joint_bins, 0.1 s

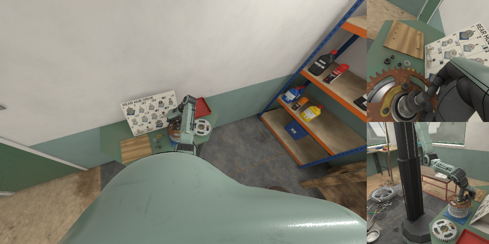R joints 19 27 68 32 -94 -88, 622 -82 145, -3 -8 -100, 32 94 -9, 0, tips 22 41 130, 24 69 131, 8 53 90, -13 48 79. Torso joints 826. Base. Head -14 58. Camera 97 -17 993, 52 -13 -84, -24 -97 0

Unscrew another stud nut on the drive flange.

128 133 120 128 123 114 0 128 132 127 128 130 127 128 128 128 128 128 128 128 128 128 128 128 128
